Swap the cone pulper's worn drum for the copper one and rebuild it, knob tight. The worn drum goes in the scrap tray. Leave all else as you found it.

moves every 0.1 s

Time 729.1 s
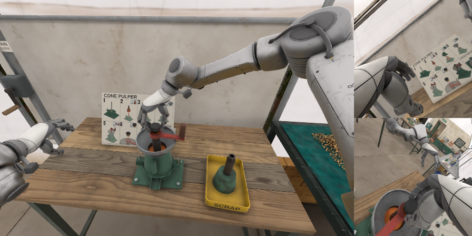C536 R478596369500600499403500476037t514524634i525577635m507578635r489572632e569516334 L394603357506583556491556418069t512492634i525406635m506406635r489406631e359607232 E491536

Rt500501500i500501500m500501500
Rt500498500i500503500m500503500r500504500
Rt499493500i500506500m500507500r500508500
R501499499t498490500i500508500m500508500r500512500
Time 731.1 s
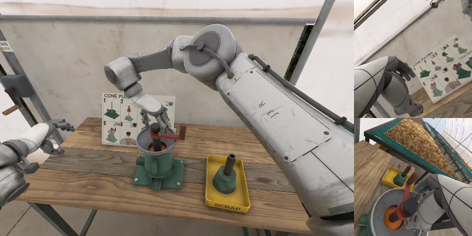C536 R478596369499600500592501461052t513517634i524585635m507585635r489586632e520522330 L395603358506583556491556418069t512492634i525406635m506406635r489406631e359607232 E491536

R502498499501443499500
R502498499501443500500e510464489
R502498499500443500500
R502498498500444500500
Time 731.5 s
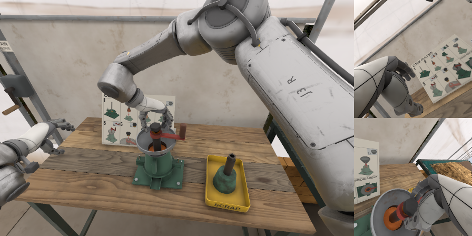C536 R478596369500600499587501550052t513517634i524585635m507585635r489586632e525507325 L395603358506583556491556418069t512492634i525406635m506406635r489406631e359607232 E491536

R501498498501444500500
R501499499501444500500
R502498499500444500500e542485501
R502499499500444501500
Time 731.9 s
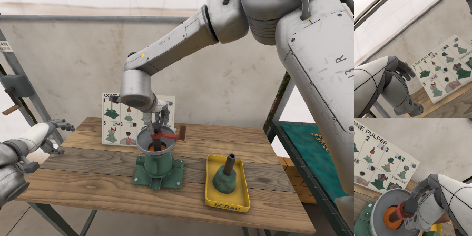C536 R478596369501600500523500597052t513517634i524585635m507585635r489586632e540498324 L395603358506583556491556418069t512492634i525406635m506406635r489406631e359607232 E491536

R502499499500444501500
R502500499500444501500e556512509
R502499499500448501500
R502499499499453501500
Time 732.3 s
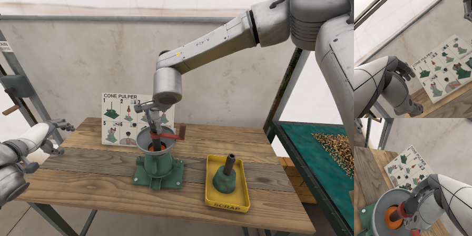C536 R478596369501600500449501586052t513517634i524585635m507585635r489586632e561500327 L395603358506583556491556418069t512492634i525406635m506406635r489406631e359607232 E491536

R502499500499462502500t500502500i500498500m500498500r500497500
R502499501500479502500t501506500i500494500m500494500r500494500
Rt501509500i500491500m500491500r500491500
R501499499499501501500t502511500i500490500m500490500r500489500
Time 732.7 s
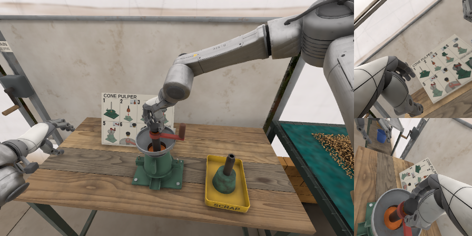C536 R477596369500600500427500569039t514523634i525578635m507579635r489578632e572509330 L394603358506583556491556418069t512492634i525406635m506406635r489406631e358607232 E491536

R501500499499502501500t502510500i500489500m500489500
R502500499500503500500t500504499i500497499m500499499r500497500
R502500498500509500500t502521494i499490497m500495498
R502501497499525500500t504537485i498481493m499491495
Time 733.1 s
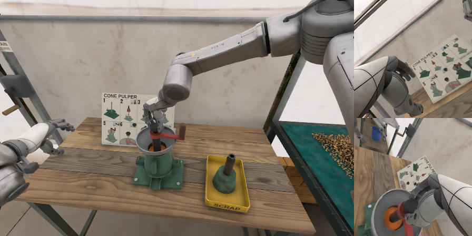C536 R478596369500600500435500576034t515527634i525577635m507578635r489573632e571507329 L394603358506583556491556418069t512492634i525406635m506406635r489406631e359607232 E491536

R501500498500538500500t504540483i498477492m499487495e456471490
R500500499500547500500t504540483i497473491m499484495
R500499500500552499500t504539483r500497500
R501499500500554499500t504539483e442493493
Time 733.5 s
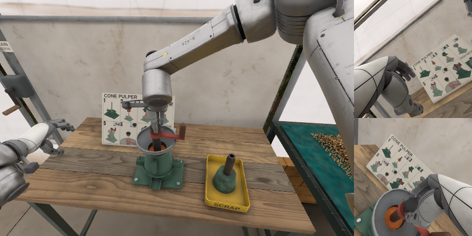C536 R478596369499600499496501600032t515528634i525577635m506577635r489572632e553497326 L395603358506583556491556418069t512492634i525406635m506406635r489406631e359607232 E491536

R502500500500555499500t504540483
R502500500500555499500t504540483
R503500499500555499500t504540482
R503500499500555499500t504540482
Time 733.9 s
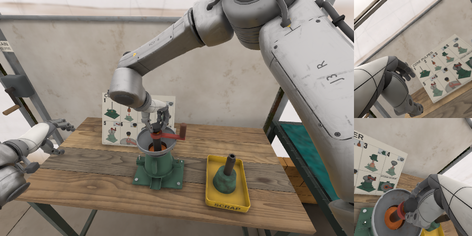C536 R478596369499600500568501574032t515528634i525576635m506577635r489570632e534500324 L395603358506583556491556418069t512492634i525406635m506406635r489406631e360607232 E491536

R503500499500555499500t504540482e463527503
R503500498500554500500t504541482
R503500498500554500500t504541483
R504500498499554500500t504541483
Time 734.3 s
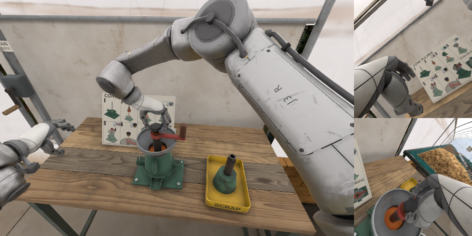C536 R478596369500600500600500505032t515527634i525576635m506576635r489570632e522511326 L395604358506583556491556418069t512492634i525406635m506406635r489406631e360607232 E491536

R504500498499554500500t504541482
R503500497500555500500t504541482
R503500497500554500500t504542482i497475492
R503500497499554500500t504542482
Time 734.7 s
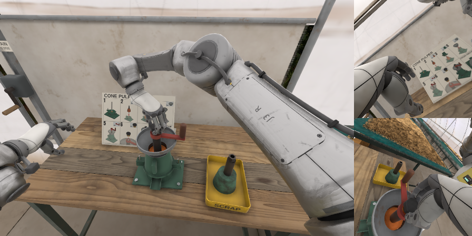C536 R478596369500600501575500434032t515527634i525575635m506576635r489570632e520526330 L395603357506583556491556418069t512492634i525406635m506406635r489406631e360607232 E491536

R503500497499554501500t504542482
R503500496500554501500t504542482e524517512
R503500496500554501500t504541482m501486495e533506512
R503500496499555501500t504542482e542500512
